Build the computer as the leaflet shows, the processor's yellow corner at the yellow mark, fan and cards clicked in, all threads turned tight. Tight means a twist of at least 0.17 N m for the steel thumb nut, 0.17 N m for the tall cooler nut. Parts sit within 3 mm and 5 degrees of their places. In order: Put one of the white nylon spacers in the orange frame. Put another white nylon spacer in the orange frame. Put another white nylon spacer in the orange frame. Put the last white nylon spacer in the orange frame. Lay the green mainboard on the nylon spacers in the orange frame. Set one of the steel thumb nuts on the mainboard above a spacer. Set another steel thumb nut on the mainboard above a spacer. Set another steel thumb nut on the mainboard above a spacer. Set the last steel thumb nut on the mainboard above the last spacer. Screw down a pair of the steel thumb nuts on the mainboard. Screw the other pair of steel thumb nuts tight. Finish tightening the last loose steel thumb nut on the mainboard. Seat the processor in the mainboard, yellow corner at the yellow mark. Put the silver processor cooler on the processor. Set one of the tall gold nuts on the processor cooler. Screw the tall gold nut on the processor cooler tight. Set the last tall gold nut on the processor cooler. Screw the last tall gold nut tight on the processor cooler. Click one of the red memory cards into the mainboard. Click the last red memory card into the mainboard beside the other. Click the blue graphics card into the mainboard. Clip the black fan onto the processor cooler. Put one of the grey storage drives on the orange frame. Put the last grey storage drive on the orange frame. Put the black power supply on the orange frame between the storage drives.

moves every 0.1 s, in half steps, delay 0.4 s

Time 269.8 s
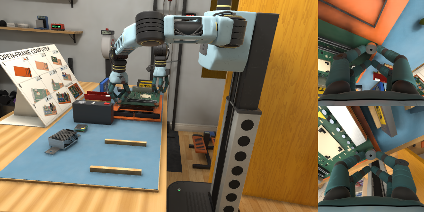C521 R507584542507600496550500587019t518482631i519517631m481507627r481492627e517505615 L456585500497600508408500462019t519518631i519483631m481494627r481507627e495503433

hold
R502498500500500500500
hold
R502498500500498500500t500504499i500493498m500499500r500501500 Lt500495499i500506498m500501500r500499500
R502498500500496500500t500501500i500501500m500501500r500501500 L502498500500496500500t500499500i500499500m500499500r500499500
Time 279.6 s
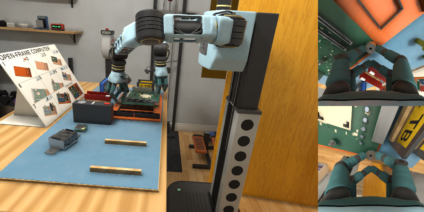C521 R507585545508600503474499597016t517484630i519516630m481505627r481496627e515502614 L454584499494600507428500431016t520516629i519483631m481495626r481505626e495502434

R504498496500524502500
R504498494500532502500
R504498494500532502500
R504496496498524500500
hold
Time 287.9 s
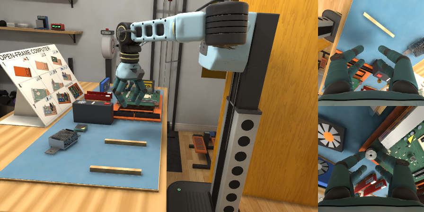C521 R456584541494600494568500426022t519481632i519519631m481518631r481483631e506504601 L479562429500600500414500448030t519523631i519477631m481477631r481523631e540497383

R497498508500566500500t500534480i500455466m500465471r500535471
R497498510500578500500t500533480i500455466
R499498510500568500500
R500498506500544500500
hold
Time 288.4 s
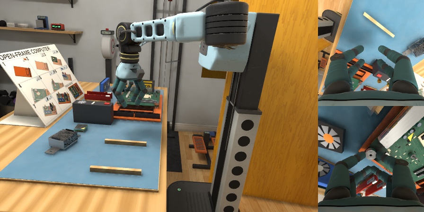C521 R455584542493600494561499421017t519483630i519516630m481505627r481495627e506504601 L479562429500600500414500448030t519523631i519477631m481477631r481523631e540497383

hold
hold
hold
R502498504500528500500e498492496
R503498508500554500500
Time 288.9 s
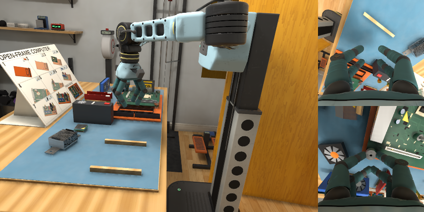C521 R455584543492600497526499403016t519484630i519516630m481505627r481495626e506504601 L479562429500600500414500448030t519523631i519477631m481477631r481523631e540497383

R503498510500574500500
R503498512500576500500
R503498508500556500500
R502498504500532500500
hold
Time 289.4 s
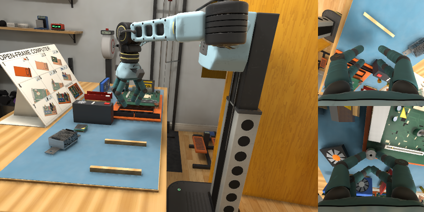C521 R454584544492600498513499401016t519484630i519516630m481505627r481495626e505503601 L479562429500600500414500448030t519523631i519477631m481477631r481523631e540497383

hold
hold
hold
hold
hold
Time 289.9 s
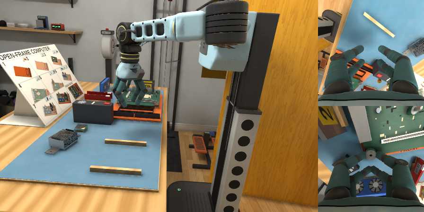C521 R455584546491600501478499402016t519484630i519516630m481505627r481495626e505503600 L479562429500600500414500448030t519523631i519477631m481477631r481523631e540497383

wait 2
R502498498500494500500t500519491i500471485m500480487r500520487
R502498498500488500500t500502499i500497499m500498499r500502499
R502498496500484500500t500498500i500502500m500502500r500498500
R502498498500482500500t500497500i500504500m500504500r500496500
R502498498500486500500t500498500
R502498498500484500500
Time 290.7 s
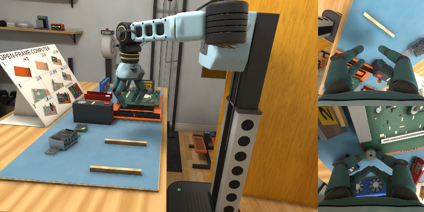C521 R455584546491600501478499402017t519484630i519516630m481505627r481495627e505503600 L479562429500600500414500448030t519523631i519477631m481477631r481523631e540497383

R502498496500462500500i500501500
R503500492500432500500i500499500
R505500486500398502500i500499500
R509498483500374502500t500503500i500496500m500505504r500495504
R511498485500374502500e500498500
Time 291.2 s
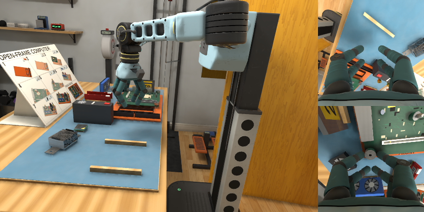C521 R454584545491600500489499401025t519479630i519520631m481509627r481491627e505503600 L479562429500600500414500448030t519523631i519477631m481477631r481523631e540497383

R511498489500392500500t500503501i500496501
R506500496500448500500t500499500i500500501m500502501r500497501
R500500502500508500500t500503499i500495498m500496499r500504499
R497500508500562500500t500506498i500489496m500491497r500509497
R495498512500594500500t500508497i500487494m500488495r500512495
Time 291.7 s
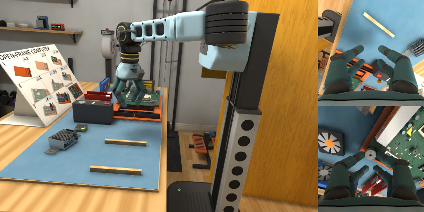C521 R456584542493600494561500421022t519481631i519518631m481513630r481487630e506504601 L479562429500600500414500448030t519523631i519477631m481477631r481523631e540497383

R495498516500610500500i500488495m500491496
R497498516500612500500t500508498i500487496m500494498r500506498
R499498516500602500500m500495498e498494496
R501498514500580500500t500506499i500491497m500496499r500504499
R502498506500532500500t500502499i500497499m500499499r500501499
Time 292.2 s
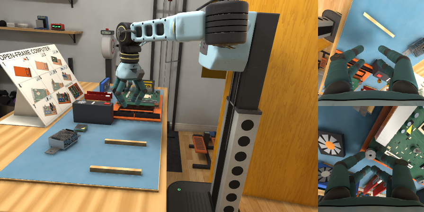C521 R455584542492600496544500410019t519482630i519516630m481507628r481493628e505504600 L479562429500600500414500448030t519523631i519477631m481477631r481523631e540497383

R502498498500482500500t500499500i500501500m500501500r500499500
R503498492500434500500t500497500i500503500m500503500r500497500
R505500488500406500500t500497500i500503500m500503500r500497500
R507500485500390502500 L502498502
R509500485500388502500t500504500i500495500m500505503r500495503
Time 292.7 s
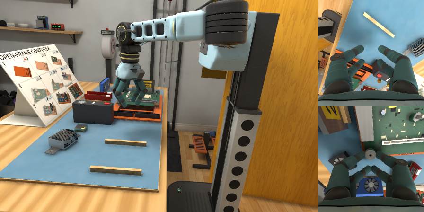C521 R455584545491600500491500400020t519481631i519517631m481507628r481493628e505503600 L479562429500600500414500448030t519523631i519477631m481477631r481523631e540496383

R509498487500398502500i500495500
R509498491500420500500i500495500
R506498498500468500500t500501500i500498499m500499500r500501500
R500500504498518500500t500504498i500492497m500493497r500506497e498496498
R497500510498566500500t500507497i500488495m500489495r500511495
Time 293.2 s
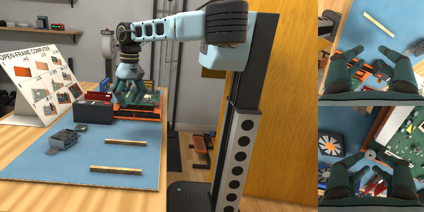C521 R455584542493600495556500417022t519480631i519518631m481511630r481489630e506504600 L479562429500600500414500448030t519523631i519477631m481477631r481523631e540496383

R495498514500594500500t500508497i500487495m500489495r500511495
R495498516500610500500t500508498i500487495r500508497
R497498518500612500500t500506499i500490497m500496499r500504499
R499498516500602500500t500502500i500497499m500499500r500501500
R501498514500584500500t500499500i500501500m500501500r500498500
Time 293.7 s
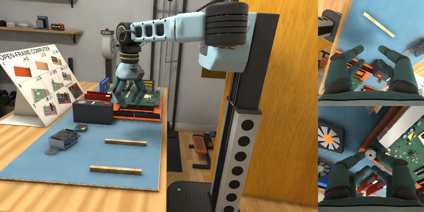C521 R455584542493600494558500418019t519482630i519516631m481507628r481493628e506504601 L479562429500600500414500448030t519523631i519477631m481477631r481523631e540497383

R501500510500556500500t500497500i500503500m500503500r500496500
Rt500496500i500503500m500504500r500496500
hold
Rt500500499m500507501r500494501
Rt500502500m500509502r500492502
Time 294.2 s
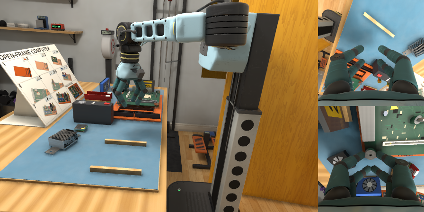C521 R454584545491600501490500400022t518480631i519518631m481507629r481492629e505504600 L479562429500600500414500448030t519523631i519477631m481477631r481523631e540497383

Rt500501500i500501500m500509502r500491502
R502498500500488500500
R502498496500466500500m500504501r500495501
R503498492500438500500e498496496
R505498488500412500500m500502500
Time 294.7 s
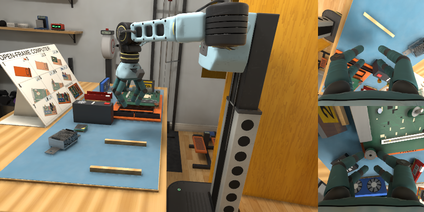C521 R454584545491600501482500402027t518478631i519521631m481514629r481486629e505504600 L479562429500600500414500448030t519523631i519477631m481477631r481523631e540497383

R507498485500396500500
R507500485500388500500m500501500
R509498487500392500500t500505500i500495500m500495500r500505500
R509498489500406500500m500496500
Ri500495500m500495500
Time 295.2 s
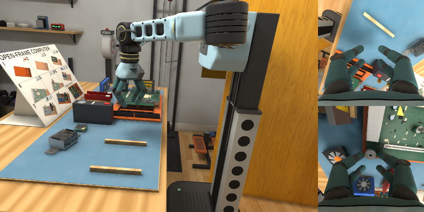C521 R455584544491600498519500402027t518478631i519522631m481521631r481479631e505503600 L479562429500600500414500448030t519523631i519477631m481477631r481523631e540497383

R502498500498494500500t500499500i500499500m500495500r500504500
R498500506500544500500t500503499i500494498m500496499r500504499
R495500512500582500500t500507498i500489496m500492497r500508497e500494500
R495500516500604500500t500510496i500486494m500490495r500511495e496492494
R497498518500614500500i500487495m500492496
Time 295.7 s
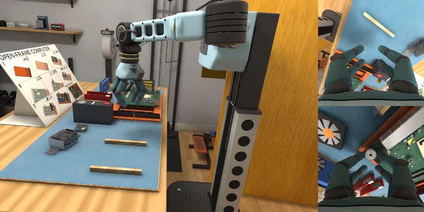C521 R456584541494600494573500432022t518481631i519519632m481517631r481483631e505504600 L479562429500600500414500448030t519523631i519477631m481477631r481523631e540497383

R499498516500608500500t501510497i500486496m500494498r500506498
R501498514500594500500
R501498510500570500500t501506499i500491497m500501501r500498501
Ri500492497m500503501r500497501
R502498504500518500500i500490497m500501501r500499501
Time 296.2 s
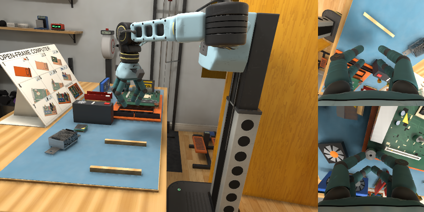C521 R455584544492600498521500402018t518483630i519517631m481507627r481493627e505503600 L479562429500600500414500448030t519523631i519477631m481477631r481523631e540497383

Rt500508497i500489496m500499499r500501499
Rt500509497i500487496m500497499r500503499
Rt501510497i500486495m500496498r500504498
Rt501507498i500489496m500498499r500503499
R502500500500494500500t500502499i500496499m500499500r500501500
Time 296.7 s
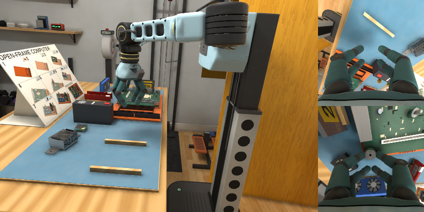C521 R454584545492600501483500401019t518482631i519517631m481509628r481492628e505503600 L479562429500600500414500448030t519523631i519477631m481477631r481523631e540497383

R502500500500488500500t500499500i500501500m500502500r500498500
R502500498500484500500t500497500i500503500m500504501r500496501
R502500498500484500500t500496500i500504500m500505501r500495501
R502500500500486500500
R502498500500486502500t500499500m500506501r500493501
R502498498500474502500m500507502r500492502
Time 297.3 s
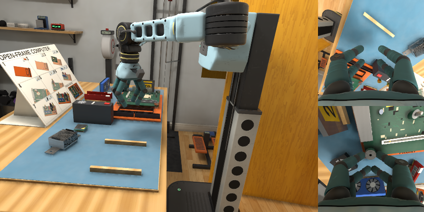C521 R455584545492600501485500401021t518481631i519518631m481508628r481493628e505503600 L479562429500600500414500448030t519523631i519477631m481477631r481523631e540497383

R504498494500454500500t501501500m500508502r500492502
R503498490500430500500r500494502
R505500488500414500500m500504501r500496501
R505500490498414500500m500503501
R507500491498426500500
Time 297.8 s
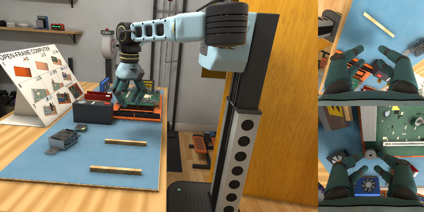C521 R454584544491600500501500400028t518478631i519522631m481516630r481484630e505503600 L479562429500600500414500448030t519523631i519477631m481477631r481523631e540497383

R506498496500450500500r500499500
hold
hold
hold
hold
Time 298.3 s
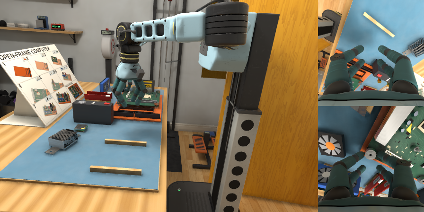C521 R455584542493600495553499415027t519478631i519522631m481521631r481479631e505504600 L479562429500600500414500448030t519523631i519477631m481477631r481523631e540497383

R502500502498498502500t500505500i500494500m500495500r500505500
R504500500498496502500
Rt500505500i500494500m500495500
Rt500500499i500499499m500495500r500505500
R502500502500500500500t500500499i500500499m500495500r500505500
R502500502500506500500t500509497i500487495m500490496r500509496
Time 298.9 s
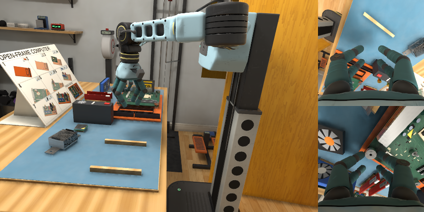C521 R455584542493600495559500420023t519481631i519520631m481520631r481480631e505504601 L479562429500600500414500448030t519523631i519477631m481477631r481523631e540497383

R500500506500528500500t500522491i500468484m500473485r500526485e498496496
R499500510500556500500t500532483i500455469m500461470r500538471
R497498514500590500500t500534480i500453464m500466471r500534472
R499498518500612498500
R505498520500612498500
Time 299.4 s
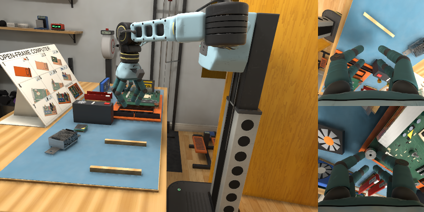C521 R455584542493600494559500419020t519482631i519517631m481510630r481489629e506504601 L479562429500600500414500448030t519523631i519477631m481477631r481523631e540497383

R509498517500598500500i500456465e498496496
R511498511500566500500
hold
Rt502531482m500468473r500532474
hold
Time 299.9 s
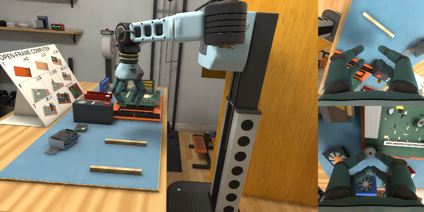C521 R453585544491600499506500400014t517484630i519514631m481504627r481495626e505504600 L478562429500600500415500448030t519523631i519477631m481477631r481523631e540497383

Rt501518490i500473479m500469477r500530478
Rt501515492i500477484m500473481r500526482
Rt501482505i500523506m500519504r500481505
hold
Rt501482504
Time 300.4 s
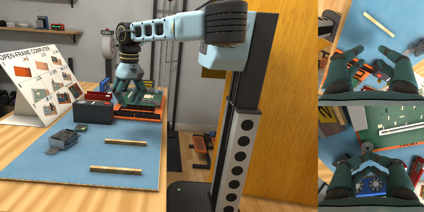C521 R454584546491600502477499403000t518495626i519501625m481504627r481495626e505503600 L479562429500600500414500448030t519523631i519477631m481477631r481523631e540496383

Rt501482504
Rt501482504
Rt501481504
Rt501479504
Rt501479504
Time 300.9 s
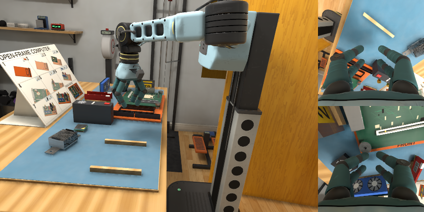C521 R454584544491600501477499403017t518488628i519521630m481521631r481479631e505503600 L479563428500600500415500448030t519523631i519477631m481477631r481523631e540496383

Rt500499500
Rt500508499
Rt500509499
Rt500506499
hold
